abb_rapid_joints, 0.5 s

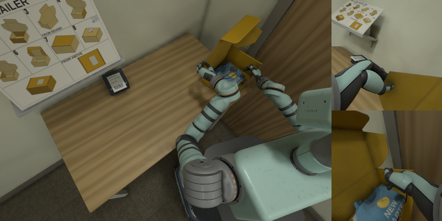R joints 6 33 -12 121 16 -61 122, 507 -247 133, 64 56 -53, 66 -75 0, 0, tips 42 74 63, 18 68 101, 5 64 101. L joints 36 -1 -39 109 -11 -107 161, 531 5 257, 85 -40 -34, -42 -91 0, 0, tips 13 -32 104, 17 -44 105, 4 -46 106. Torso joints 267. Base. Camera 66 353 897, 40 -14 -91, -28 -96 3
T_ROB_R: MoveAbsJ [5.5,32.7,-12.5,121.0,16.2,-61.3,121.8], vmax, fine, tool0;
T_ROB_R: g_MoveTo 0.0;
T_ROB_R: Set_thumb [42.4,73.6,63.4];
T_ROB_R: Set_index [17.6,67.6,101.4];
T_ROB_R: Set_middle [5.1,63.7,101.1];
T_ROB_L: MoveAbsJ [35.6,-1.2,-39.0,108.5,-11.2,-107.0,161.1], vmax, fine, tool0;
T_ROB_L: g_MoveTo 0.2;
T_ROB_L: Set_thumb [12.6,-31.9,103.9];
T_ROB_L: Set_index [17.3,-43.9,104.9];
T_ROB_L: Set_middle [3.9,-45.5,106.1];
Set_torso [267.3];
Set_base [0.0,0.0,0.0];

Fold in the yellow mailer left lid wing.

T_ROB_R: MoveAbsJ [7.8,32.4,-11.2,123.7,20.1,-68.5,122.4], vmax, fine, tool0;
T_ROB_R: Set_thumb [54.2,80.5,66.7];
T_ROB_R: Set_index [18.9,51.8,77.5];
T_ROB_R: Set_middle [3.7,53.1,81.5];
T_ROB_L: MoveAbsJ [35.2,0.8,-38.3,110.0,-9.7,-105.1,159.8], vmax, fine, tool0;
T_ROB_L: g_MoveTo 0.1;
T_ROB_L: Set_thumb [15.1,-39.0,101.9];
T_ROB_L: Set_index [17.3,-40.3,103.6];
T_ROB_L: Set_middle [4.0,-39.6,103.2];
Set_base [0.1,0.0,0.0];
